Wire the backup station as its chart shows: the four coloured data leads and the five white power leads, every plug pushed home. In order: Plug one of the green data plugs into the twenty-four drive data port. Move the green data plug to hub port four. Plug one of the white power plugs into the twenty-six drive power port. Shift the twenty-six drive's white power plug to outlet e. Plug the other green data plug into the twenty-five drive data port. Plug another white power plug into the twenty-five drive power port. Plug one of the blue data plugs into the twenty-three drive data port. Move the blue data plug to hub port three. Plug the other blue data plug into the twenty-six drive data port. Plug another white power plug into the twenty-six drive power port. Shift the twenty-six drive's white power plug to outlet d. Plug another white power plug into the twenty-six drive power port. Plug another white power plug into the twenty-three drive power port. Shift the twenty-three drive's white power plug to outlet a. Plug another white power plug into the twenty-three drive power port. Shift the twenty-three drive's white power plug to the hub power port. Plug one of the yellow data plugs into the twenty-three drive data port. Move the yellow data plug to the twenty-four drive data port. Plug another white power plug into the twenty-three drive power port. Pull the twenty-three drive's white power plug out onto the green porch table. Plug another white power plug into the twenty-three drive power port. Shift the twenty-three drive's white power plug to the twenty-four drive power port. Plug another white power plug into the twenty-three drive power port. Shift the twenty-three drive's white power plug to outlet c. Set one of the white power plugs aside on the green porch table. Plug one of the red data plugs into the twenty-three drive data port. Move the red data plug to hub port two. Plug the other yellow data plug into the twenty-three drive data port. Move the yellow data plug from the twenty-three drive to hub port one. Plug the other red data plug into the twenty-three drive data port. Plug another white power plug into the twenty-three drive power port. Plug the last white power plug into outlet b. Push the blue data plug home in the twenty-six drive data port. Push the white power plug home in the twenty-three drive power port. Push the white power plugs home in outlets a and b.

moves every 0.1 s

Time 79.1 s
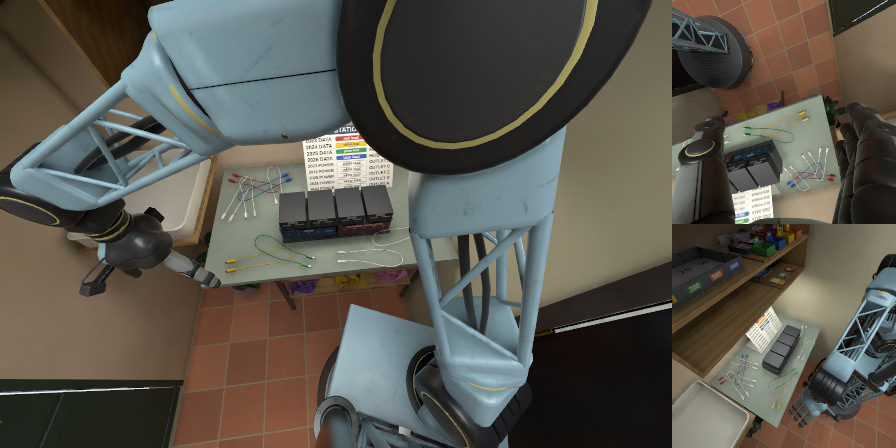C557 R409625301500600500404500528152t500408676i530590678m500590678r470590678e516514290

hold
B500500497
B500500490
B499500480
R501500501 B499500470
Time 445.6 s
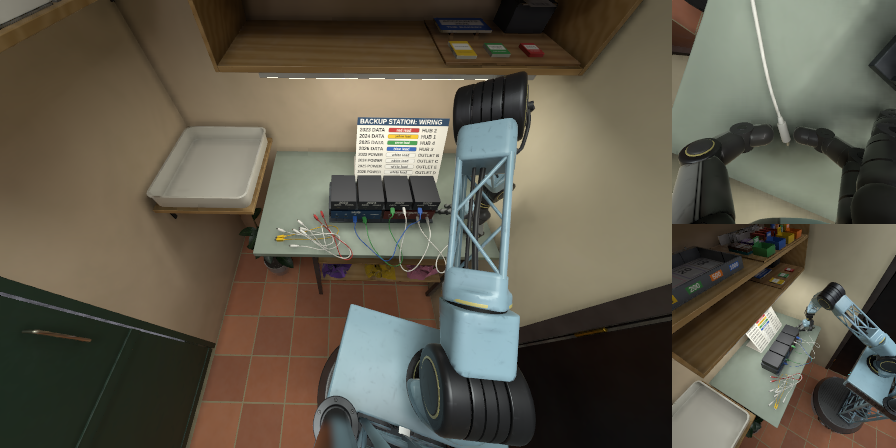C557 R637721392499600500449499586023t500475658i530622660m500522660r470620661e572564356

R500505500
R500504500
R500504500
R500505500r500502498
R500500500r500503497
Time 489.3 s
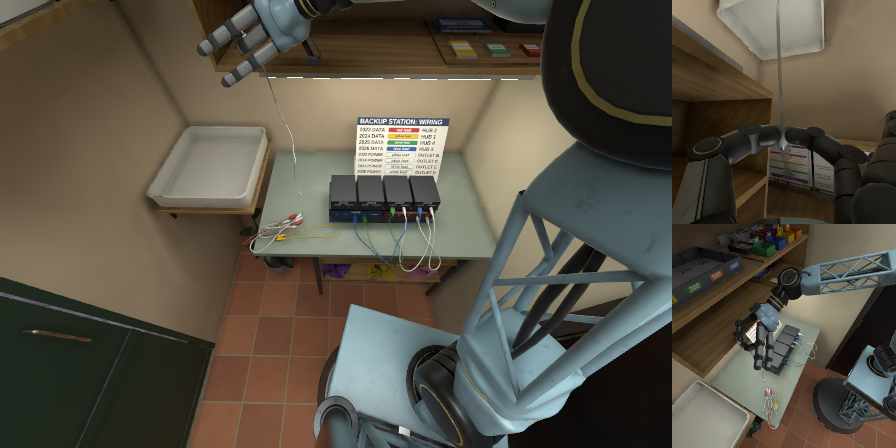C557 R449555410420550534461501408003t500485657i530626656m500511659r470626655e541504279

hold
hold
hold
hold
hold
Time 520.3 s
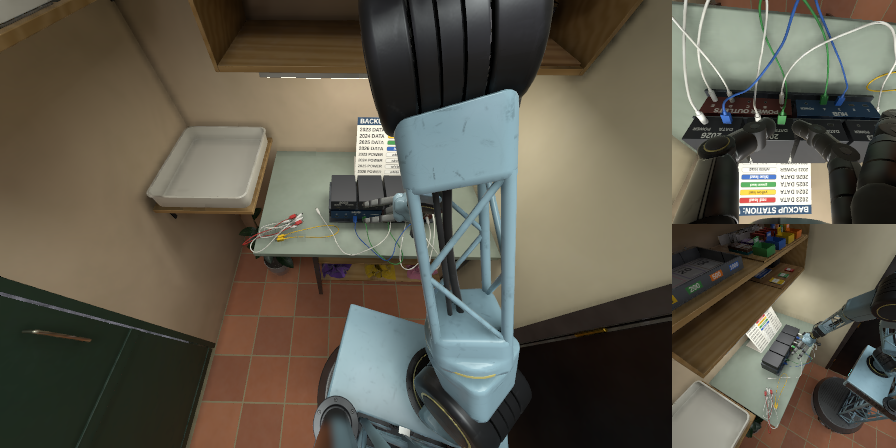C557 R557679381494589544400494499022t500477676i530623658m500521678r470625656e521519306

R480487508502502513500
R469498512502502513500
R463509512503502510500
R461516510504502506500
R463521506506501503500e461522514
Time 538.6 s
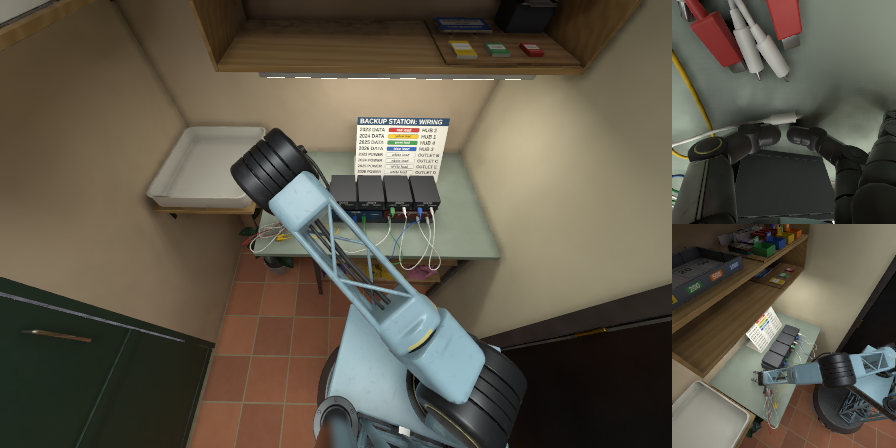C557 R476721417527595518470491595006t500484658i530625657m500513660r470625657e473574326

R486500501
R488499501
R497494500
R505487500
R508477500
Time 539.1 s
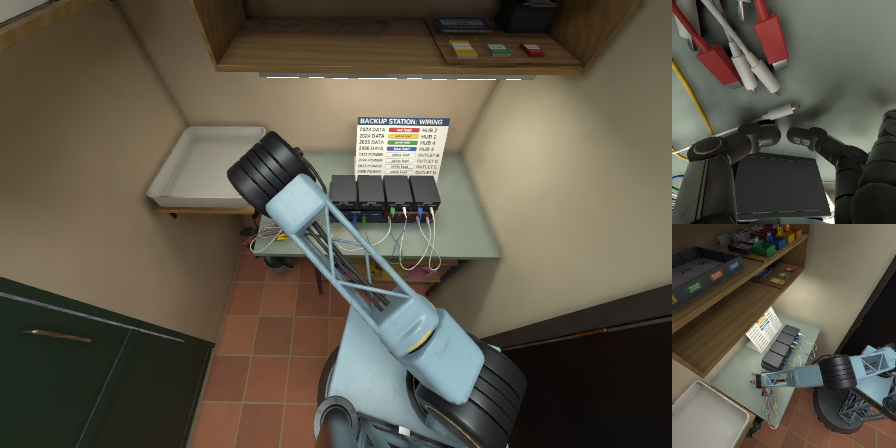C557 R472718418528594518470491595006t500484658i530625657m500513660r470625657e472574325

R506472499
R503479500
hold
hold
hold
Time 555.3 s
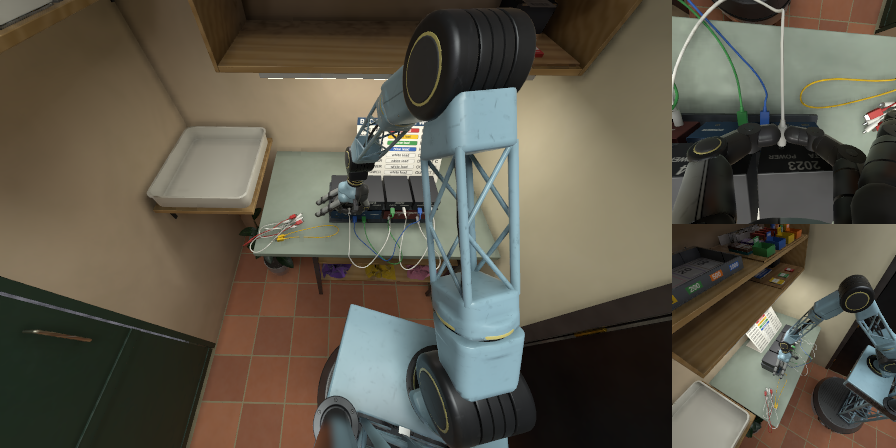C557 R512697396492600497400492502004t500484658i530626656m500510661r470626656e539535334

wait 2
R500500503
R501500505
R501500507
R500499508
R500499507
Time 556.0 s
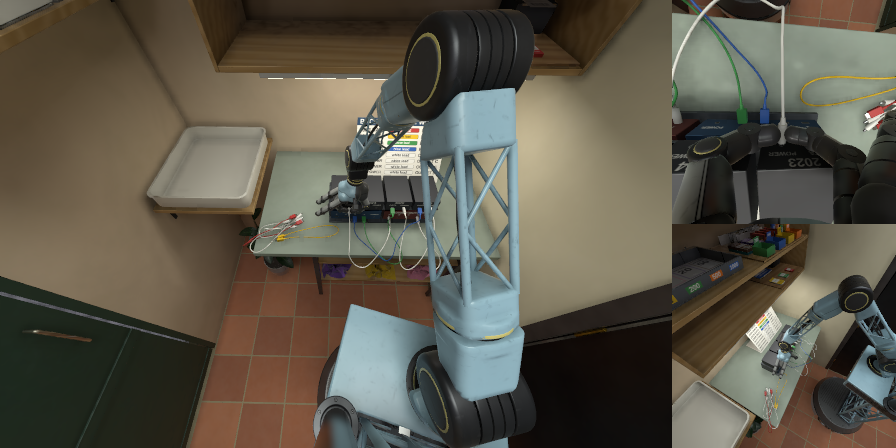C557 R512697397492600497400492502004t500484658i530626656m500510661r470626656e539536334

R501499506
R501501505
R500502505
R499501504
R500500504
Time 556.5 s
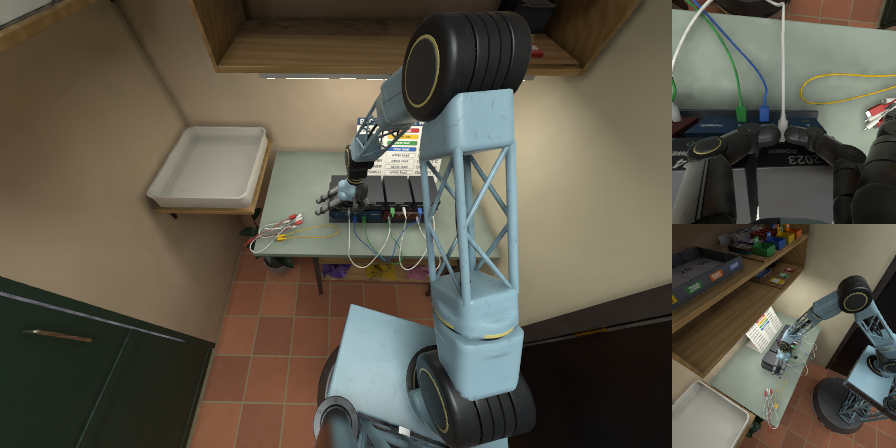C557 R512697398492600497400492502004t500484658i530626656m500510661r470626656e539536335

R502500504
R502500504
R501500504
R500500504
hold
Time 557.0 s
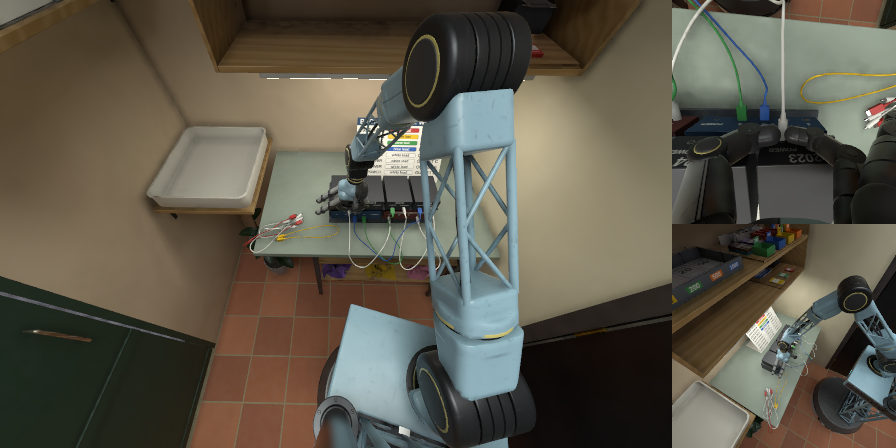C557 R512697398492600497400492502004t500484658i530626656m500511661r470626656e539536335

hold
R500500501
R500500500
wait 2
Rt500509509i500501499m500491501
Rm500492502
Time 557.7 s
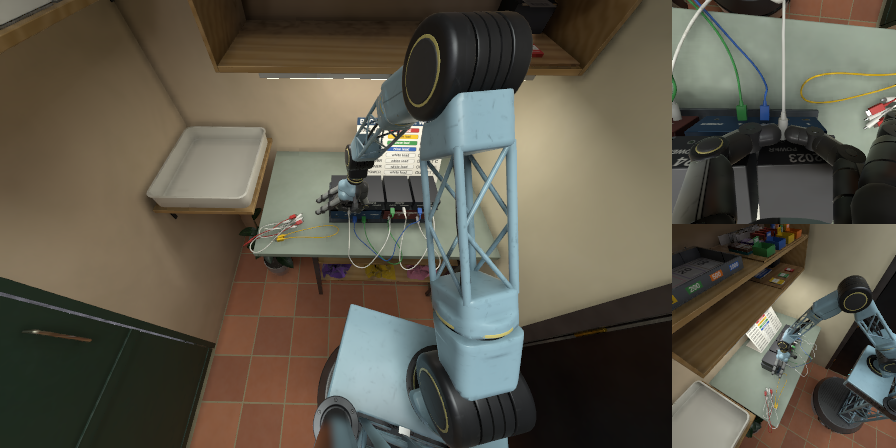C557 R512697398492600497400492502003t500485662i530626656m500511664r470626656e539536335

Rm500491500
Rt500508501m500489496
Rm500488495
Rm500487496
Rt500507497
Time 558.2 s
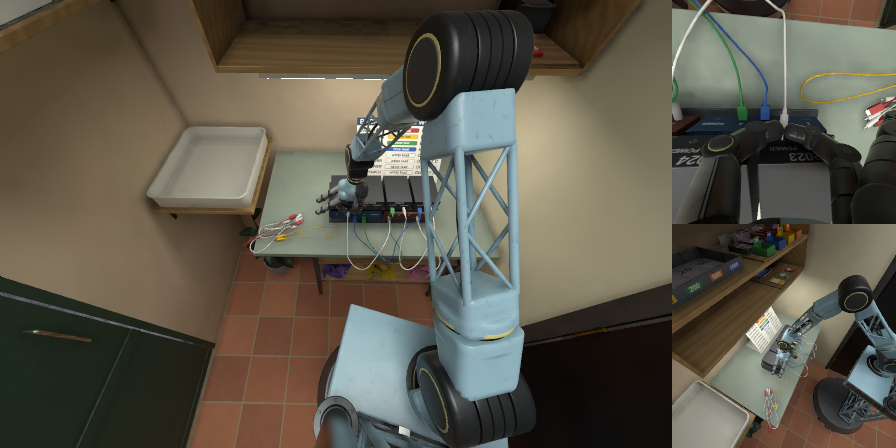C557 R512697398492600497400492502000t500488669i530626656m500510667r470626656e539536334

Rt500508498m500489497
Rm500490497
Rm500491498
Rt500506499
hold
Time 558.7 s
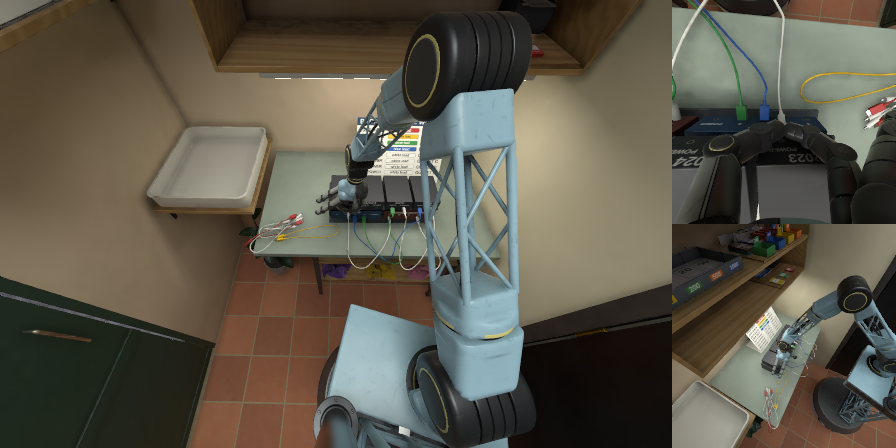C557 R512697398492600497400492502000t500490670i530626656m500509670r470626656e539536334

hold
Rm500491496
Rt500505498
Rt500506500
R500499496t500506501
R500498487t500507502
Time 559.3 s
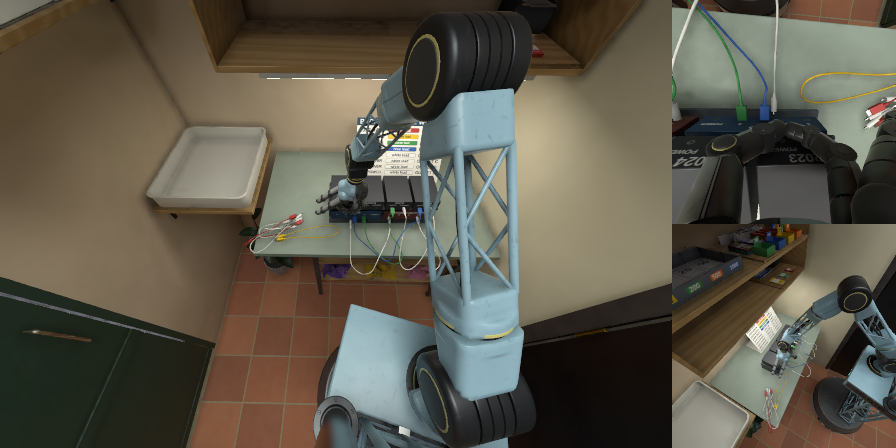C557 R512697398492600497400492502000t500491672i530626656m500510671r470626656e539536334

R500497476t500506502
R500496463
R500498457
R499501457t500504499
R500503467
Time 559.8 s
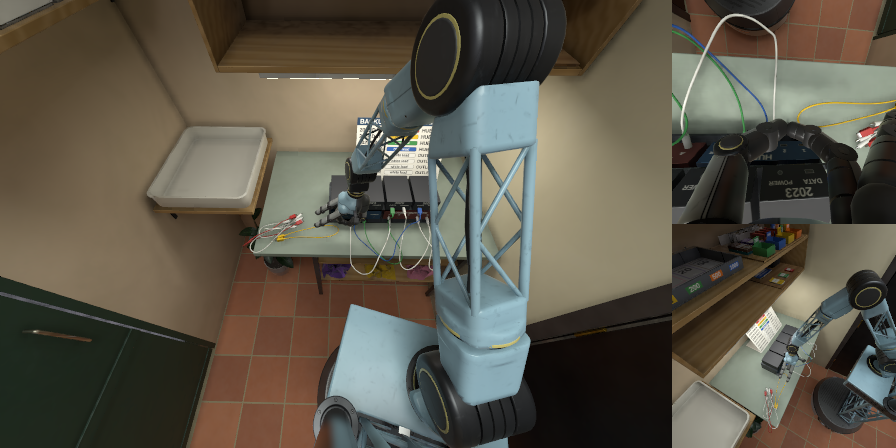C557 R512696380492600498400492502000t500493675i530626656m500512673r470626656e539529327

R500503483
R500501495
hold
R500500500
Rt500491501i500500499m500492492
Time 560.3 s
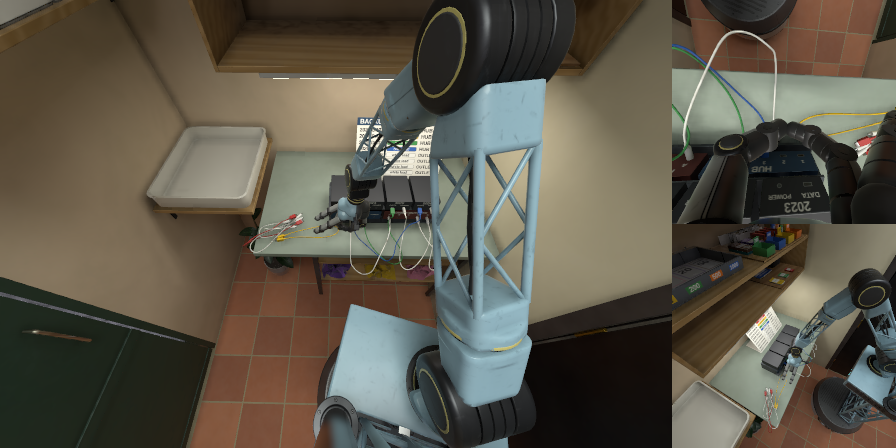C557 R512697376492600497400492502000t500493675i530626656m500512673r470626656e539528325

Rt500476502i500499500m500499491r500499501
Rt500469502m500506490
Rt500467502i500504497m500514497
Rt500468500i500505496m500517497
Rt500476500m500520500
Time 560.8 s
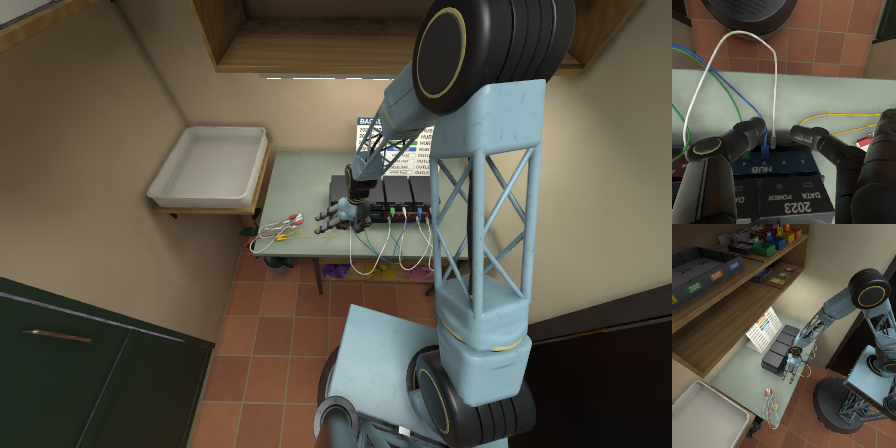C557 R512697376492600497400492502038t500458678i530624658m500520663r470625657e539528325

Rt500477498i500501499m500522507
Rt500481499m500520514
Rt500483499m500516514
Rt500486499m500511508
Rt500491500m500504504
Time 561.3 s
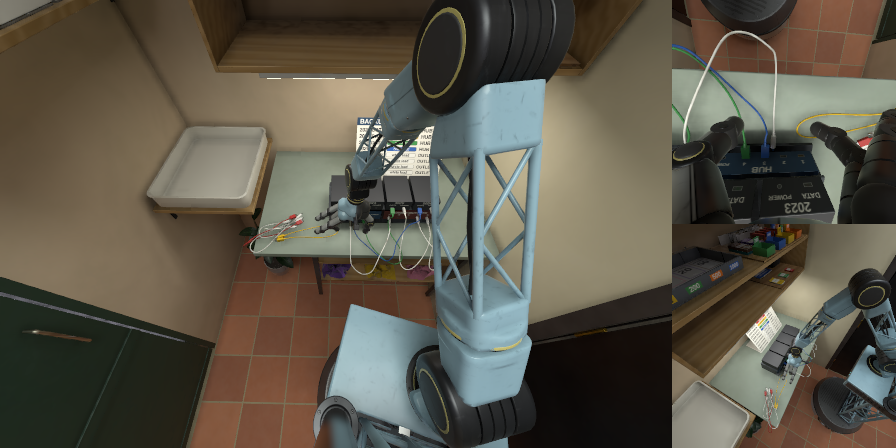C557 R512697376492600497400492502094t500431676i530623658m500548677r470625657e539528325

Rt500529500m500489501
Rt500534501m500487501
Rt500534500m500486500
Rt500525498m500487500
Rm500489499
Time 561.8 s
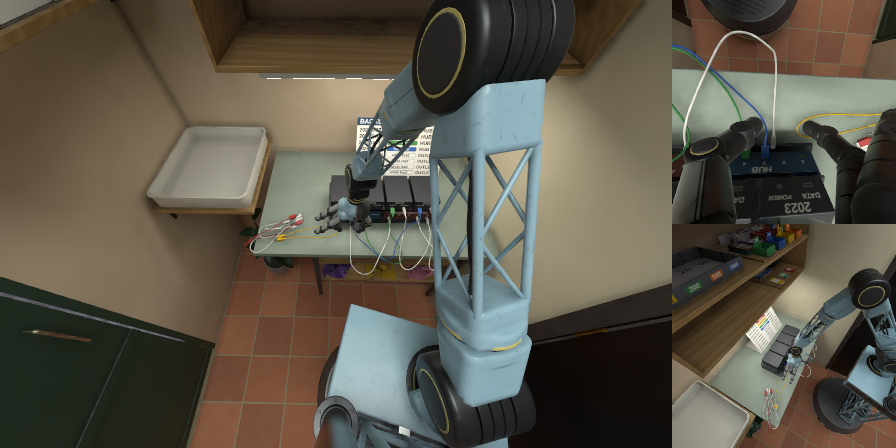C557 R512697376492600497400492502049t500462677i530623658m500534679r470625657e539528325

hold
Rm500496500
hold
hold
R503511495501500499500t500483497m500518497
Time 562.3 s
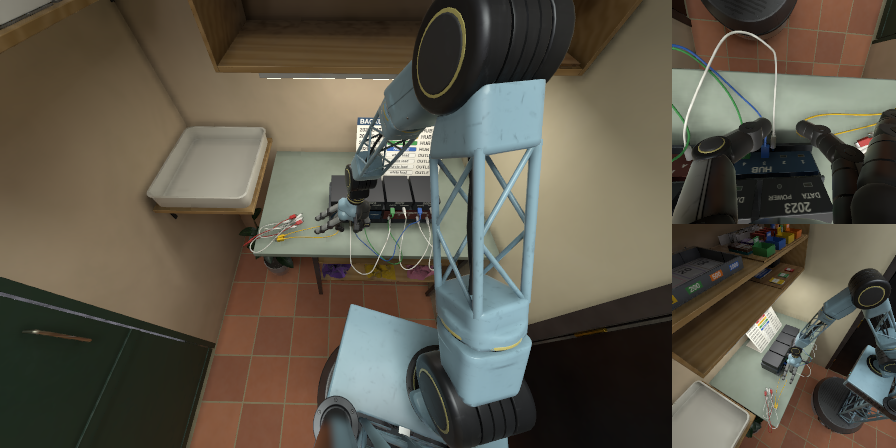C557 R512697376492600497400492502033t500471676i530623658m500527678r470625657e539528325

R506523491502500498500t500486492m500514492
R506528489502500497500t500491487m500508487
R505523491502500497500t500502484m500497484
R504514494t500507488m500492489
R502505498501500499500m500491494
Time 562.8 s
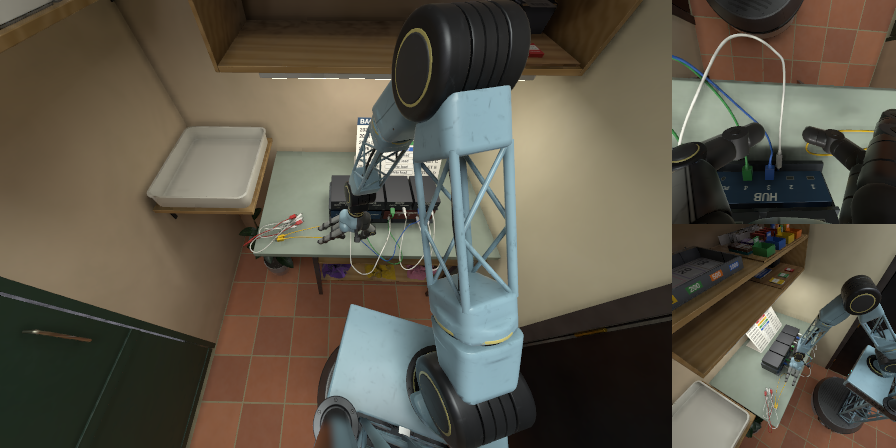C557 R514708372496600500400496502044t500465659i530623658m500532661r470625657e534533330

Rt500504498m500490499
Rt500503500m500495500
Rt500503501m500495500
Rt500505502m500496500
Rt500506501m500497500
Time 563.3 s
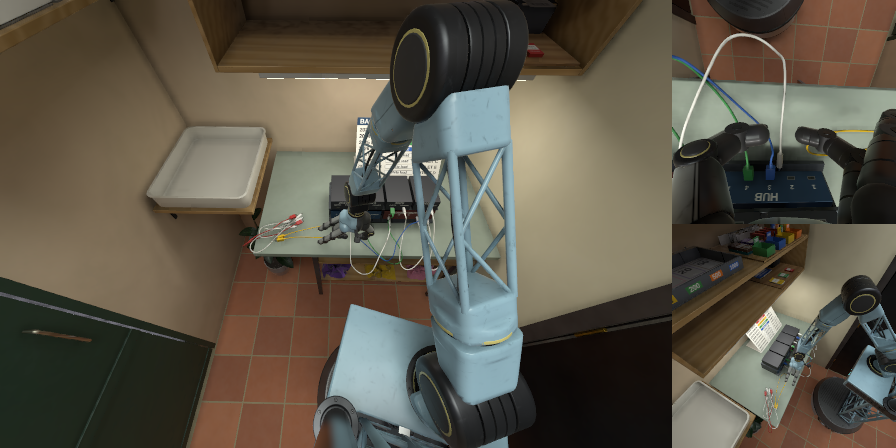C557 R514708372496600500400496502029t500471658i530623658m500523660r470625657e534533330

hold
Rt500499500
R500501500t500501499i500500499m500494498r500497502
R500503499t500501500i500502498m500499500r500499500
R500505499t500502499i500502498m500497499r500499500
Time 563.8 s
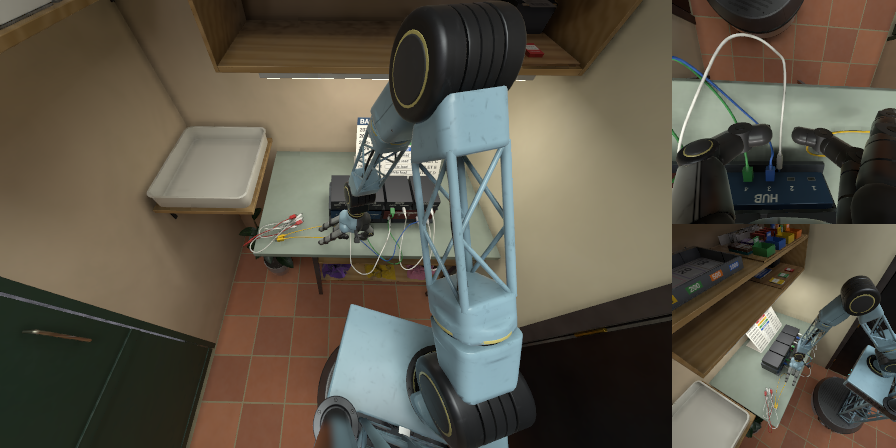C557 R514709371496600500400496502023t500474658i530621660m500520659r470623658e533533330

R500506499t500502500i500505496m500503501r500502499
R499506499
R499506499i500503497
R499506499m500501500
R500505499
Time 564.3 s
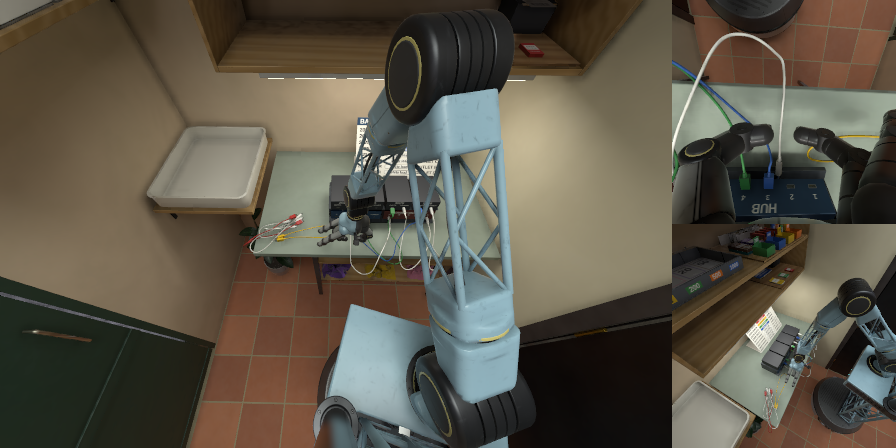C557 R514712371496600500400496502024t500475658i530625657m500522660r470625657e533535332

R500505499
R500506498
R500506498
R500506499
R499506499
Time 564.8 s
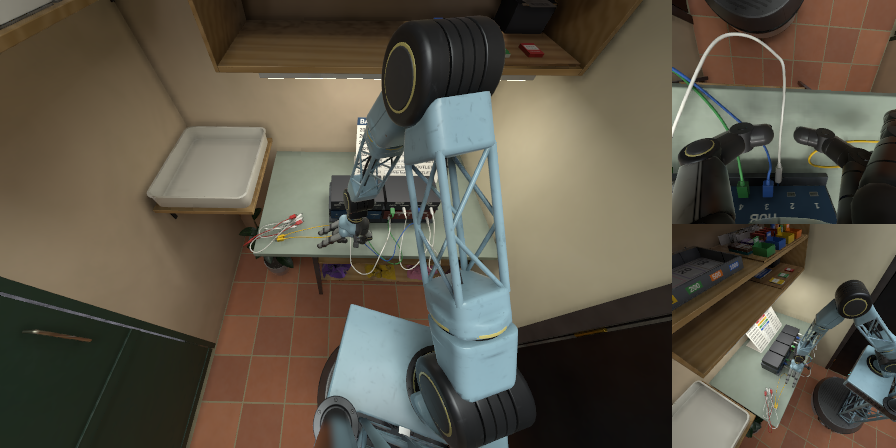C557 R514715371496600500400496502024t500475658i530625657m500522660r470625657e532537334

R499506499500500499500
R499505499
R500505499
R500506499
R500506499
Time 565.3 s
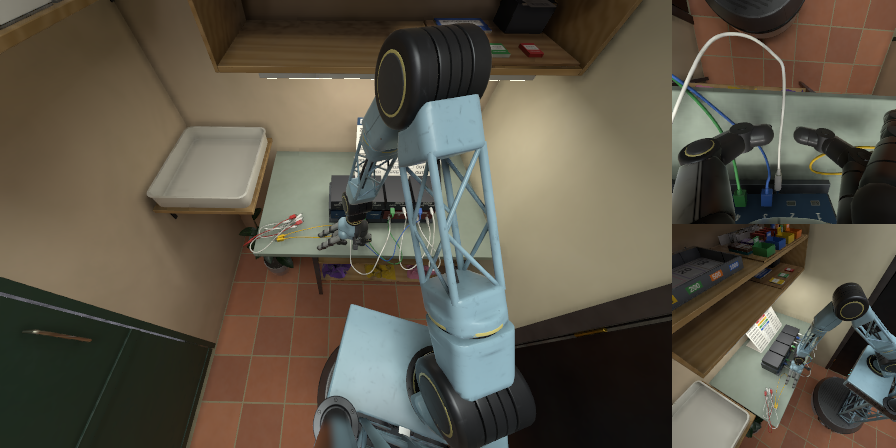C557 R513718370497600500400497502024t500475658i530625657m500522660r470625657e530540336

R500505500
R500504500
R500504500
R500505500
R500505500
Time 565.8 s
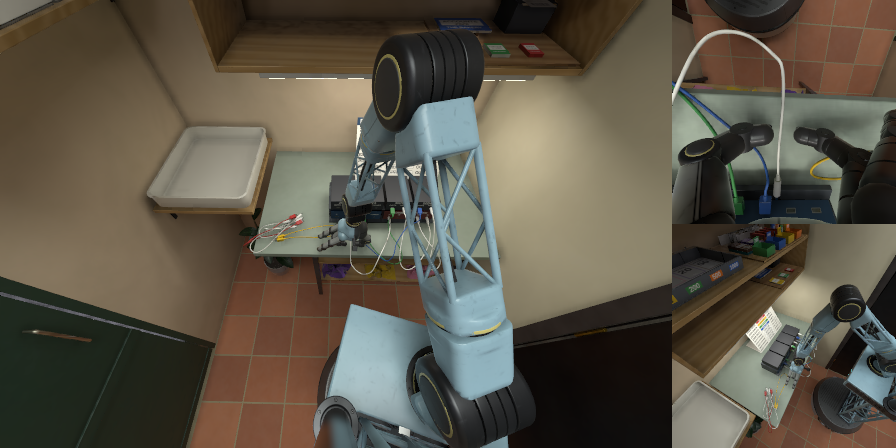C557 R513720370497600500400497502024t500475658i530625657m500522660r470625657e529542337

R501505500
R500504499
R500504499
R500505500
R500505500
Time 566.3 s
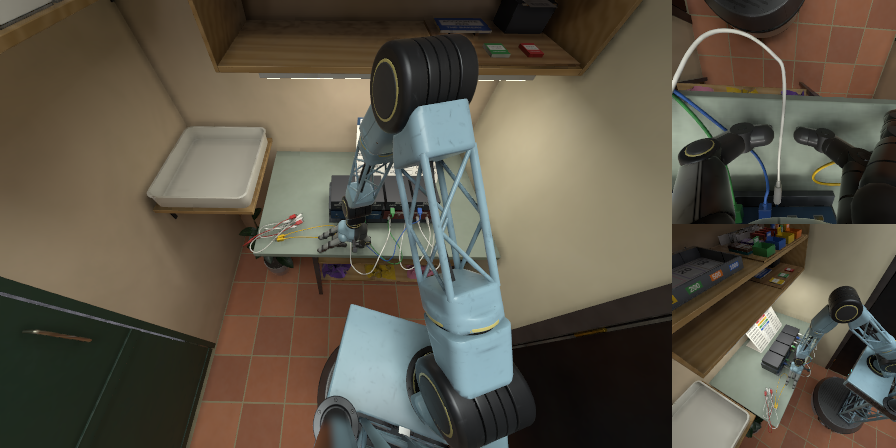C557 R514723370497600500400497502023t500476657i530625657m500522660r470625657e529543339

R500499500
hold
Rt500500501
hold
hold
hold
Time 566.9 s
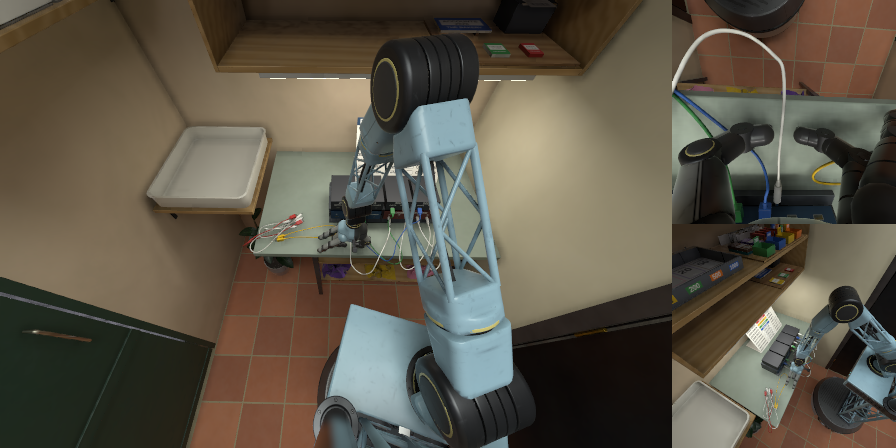C557 R513722370497600500400497502023t500476658i530625657m500522660r470625657e529543339

Rt500502500m500498500
Rt500505500m500495500
hold
Rt500504500m500495500
Rt500503500m500495500
Rt500503500m500495500
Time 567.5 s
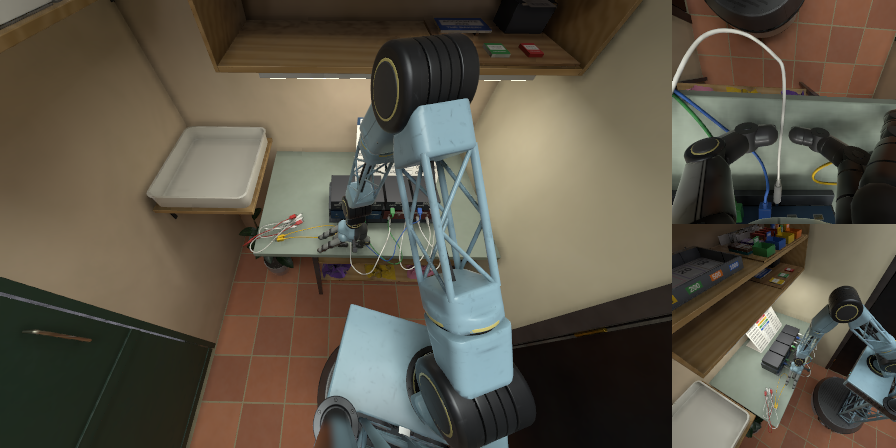C557 R514722370497600500400497502011t500481658i530625657m500515660r470625657e529543339

Rt500503500m500495500
Rt500504500m500495500
Rt500504500m500495500
Rt500504500m500495500
Rt500504500
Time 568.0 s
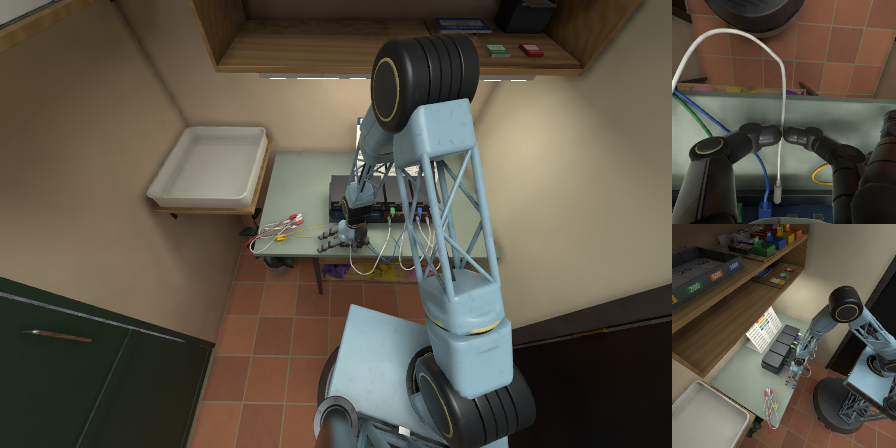C557 R513722370497600500400497502000t500486658i530625657m500508660r470625657e529543339

R500501500t500504500
Rt500505500m500498500
Rt500505500m500495500
Rt500505500
Rt500501499m500498499
Rt500504497i500498502m500494496r500499501
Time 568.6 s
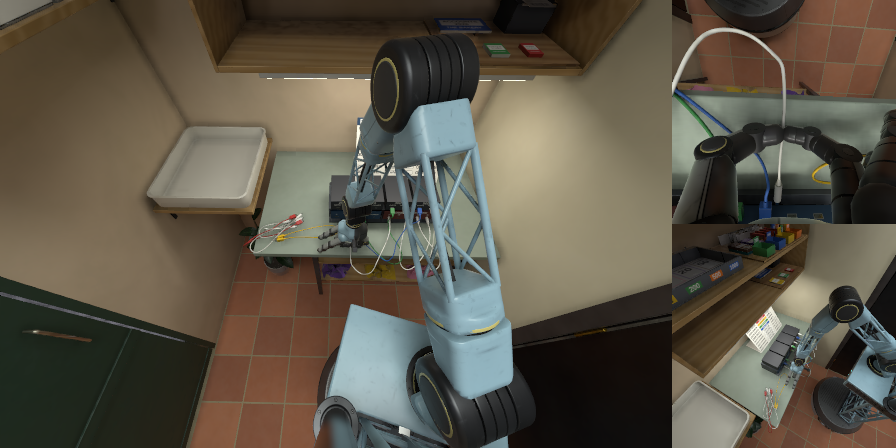C557 R514722370497600500400497502000t500488659i530625657m500507662r470625657e529543339

Rt500506496i500493506m500490494r500495504
R500499500t500508495m500488493r500491508
R499496498i500492506
R497495495500499501500i500492506r500492506
R493496488i500492506r500492506
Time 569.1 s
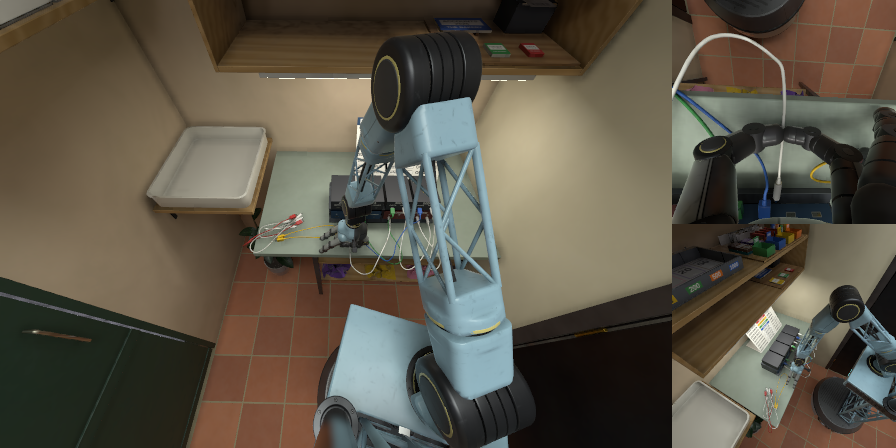C557 R513721369497600500400497501000t500488659i530616664m500507661r470616665e529542338

R490499482i500492505r500492506
R487500477i500492505r500492505
R487500476i500492505r500496503
R488499477i500492505
R490500479i500492505r500498501
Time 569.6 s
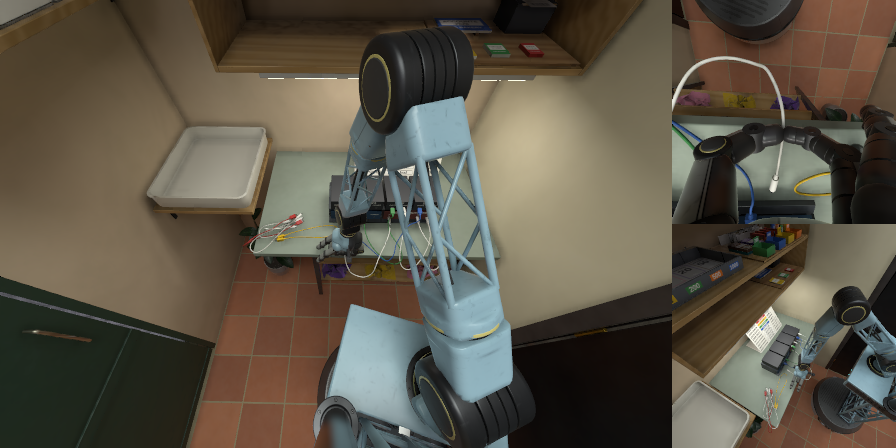C557 R507721359496600500400496501000t500488659i530604672m500507661r470607671e524540334

R491502483i500493503r500500499
R493503488
R497503493i500497501
Ri500497501
R501502499
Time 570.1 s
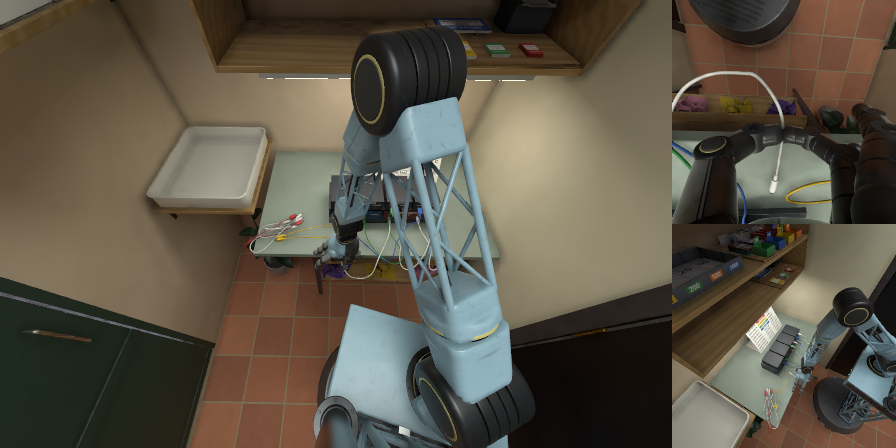C557 R504721353495600501400495501000t500488659i530596675m500507661r470604673e522540333

hold
hold
R500500500500500500500
hold
hold
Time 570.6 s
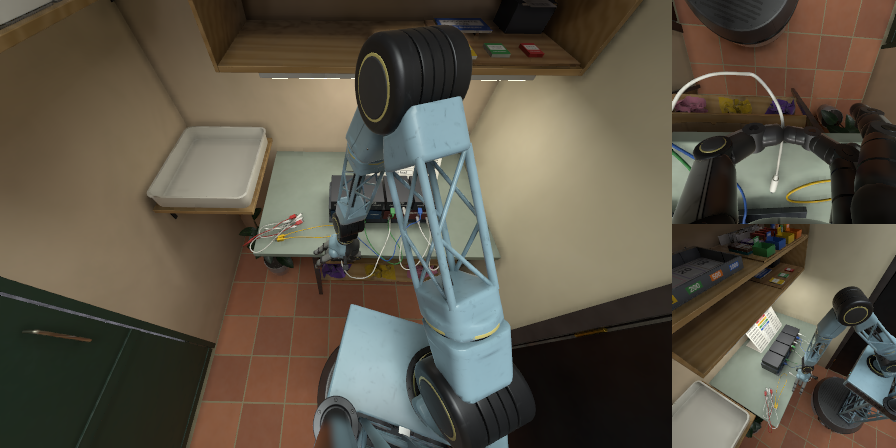C557 R504721353494600501400494502000t500488659i530594676m500507661r470603673e523539333

hold
hold
R500500500500500500500
hold
hold
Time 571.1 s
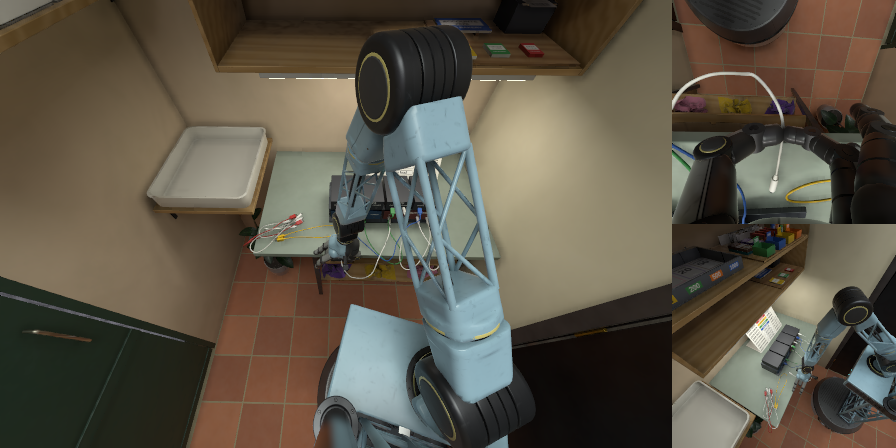C557 R504721353494600501400494502000t500488659i530594676m500507661r470603673e523539333

hold
Rt500507496i500501500m500490494r500504498
Rt500501497i500510495m500497496r500510493
Rt500492499i500520489m500509499r500516489
Rt500487499i500523486m500515499r500517487
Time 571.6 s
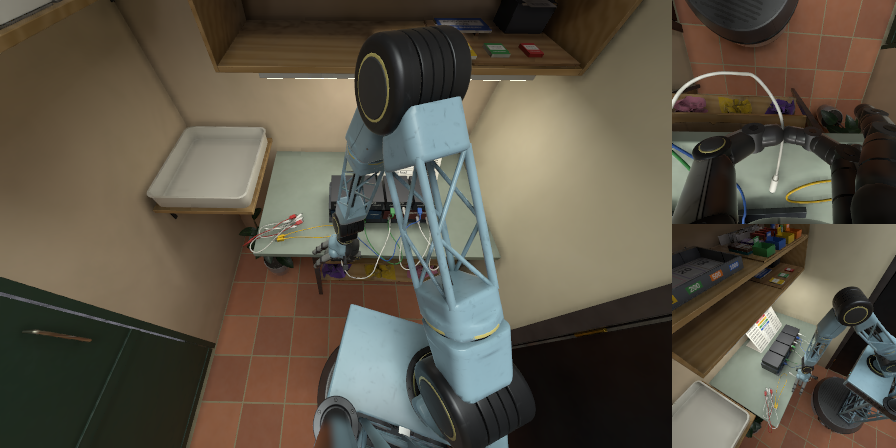C557 R504721353494600501400494502000t500487658i530603672m500508660r470611668e523539333

Rt500487500i500519487m500515500r500514489
Rt500492500i500513490r500508493
Rm500504500
hold
hold
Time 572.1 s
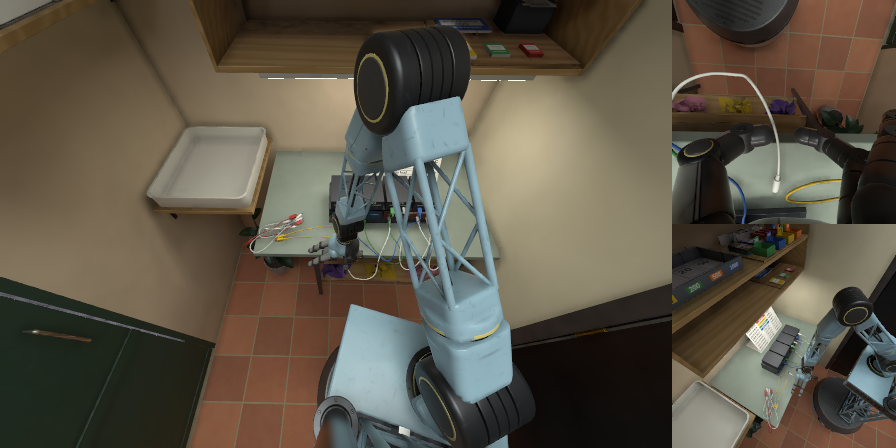C557 R504721353494600501400494502024t500476657i530624657m500522660r470624657e523539333

hold
hold
hold
R501498500
R501492500499499498500
R501486503
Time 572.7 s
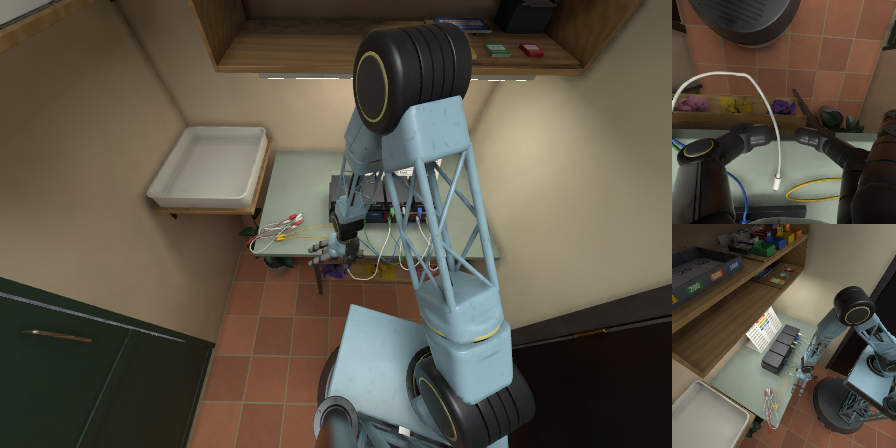C557 R504719353496600500400496501024t500475657i530625657m500522660r470624657e522538332

R501481513
R504479526500500499500
R505481538499499496500
R504486543499498495500
R503493544499498496500
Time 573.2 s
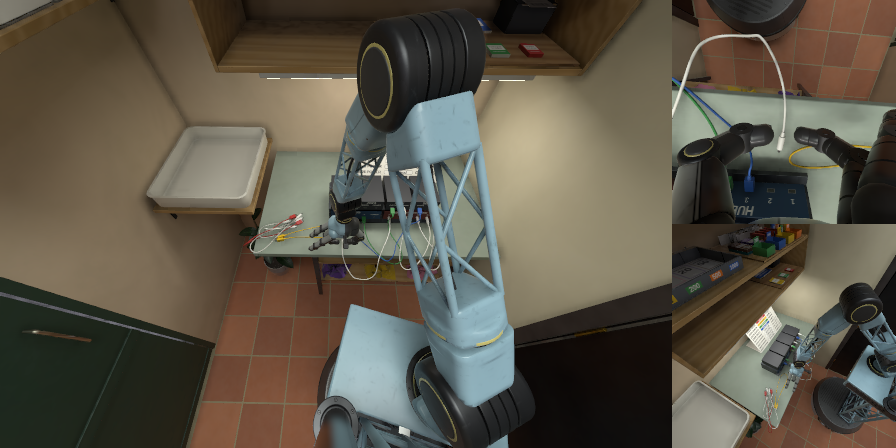C557 R506710369500600499400500499024t500475657i530625657m500523660r470624657e524535328

R505498538
R504500522
hold
hold
R500499500501500500500
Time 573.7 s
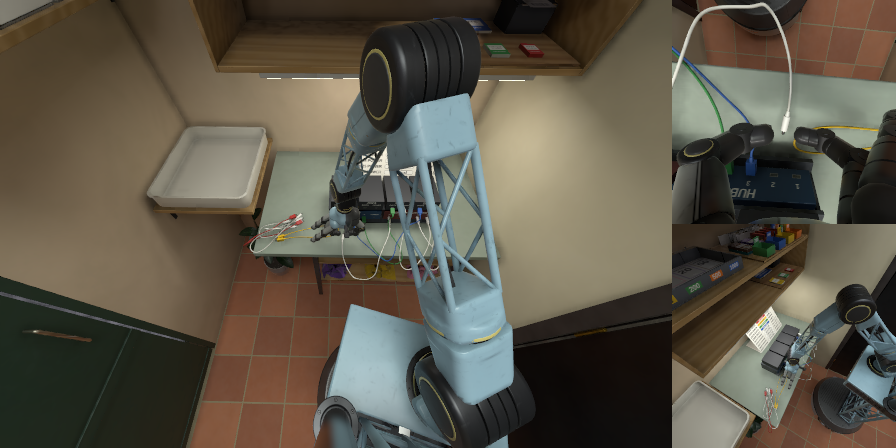C557 R507710377501600499400501498024t500475657i530625657m500523660r470624657e524537332

hold
hold
R500500499
R500503500
R499505501
R499506501500499500500
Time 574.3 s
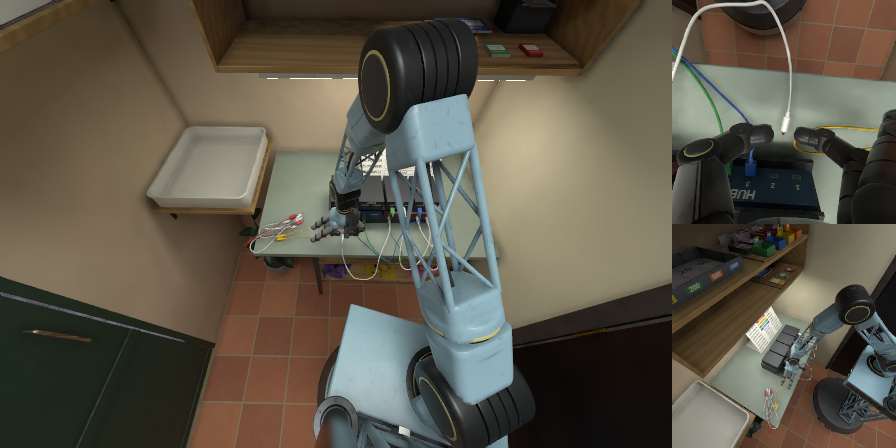C557 R507711377501600499400501498024t500475657i530625657m500523660r470624657e524538332

R499506501
R499506500
R499506501501499501500
R499506501
R500505501
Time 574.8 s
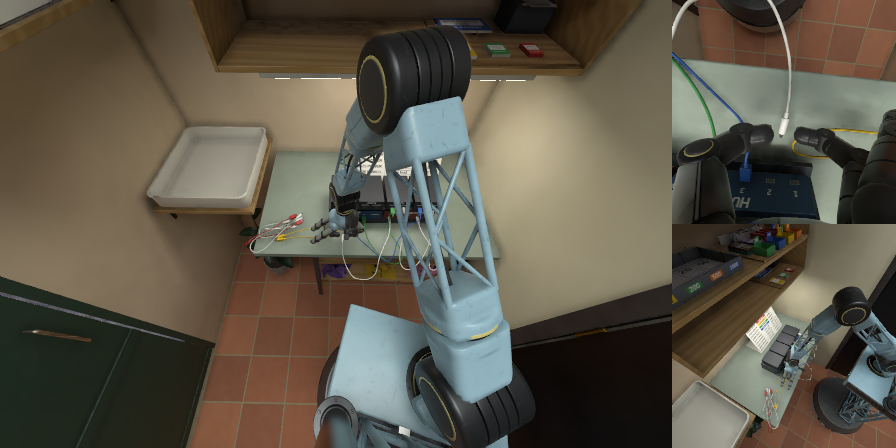C557 R506714378501600500400501497024t500475657i530625657m500523660r470624657e523540334

R499505501
R499505501500499500500
R499506501
R500506501
R500506500
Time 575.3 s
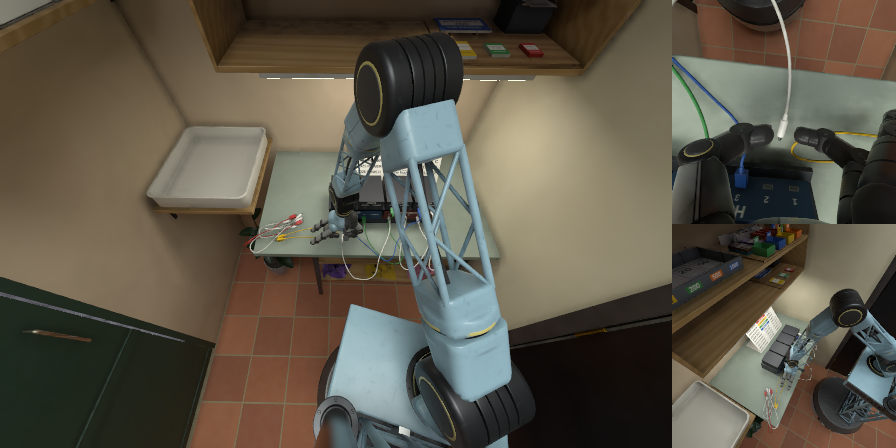C557 R506717379501600500400501496024t500475657i530625657m500523660r470624657e523543336

R500505500
R500505500
R500505500
R500505500
R500504500
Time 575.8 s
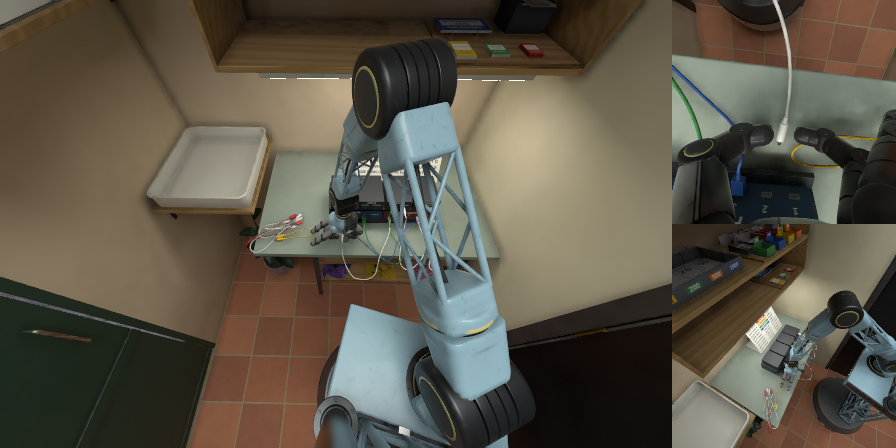C557 R506720379501600500400501496024t500475657i530625657m500523660r470624657e522545337

R500504500
R500505500
R500505500
R500504500
R500504500
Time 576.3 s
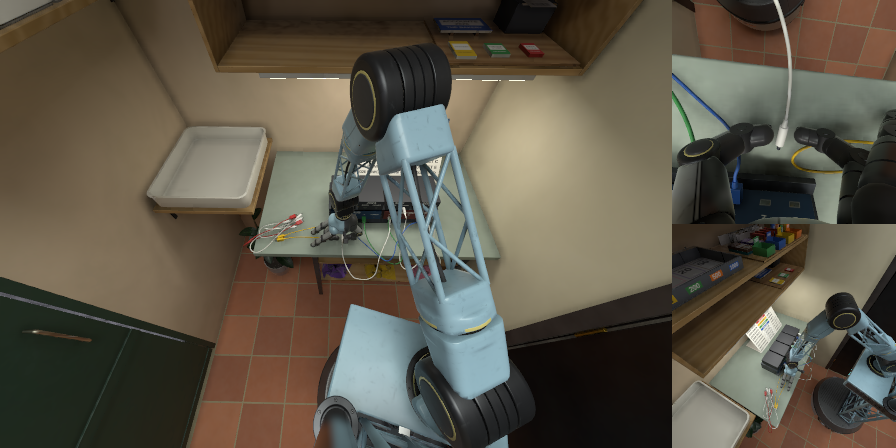C557 R506722379501600500400501496024t500475657i530625657m500523660r470624657e522546339

R500505500
R500500500m500500501
Rt500500501
hold
Rm500500501
Rm500500501
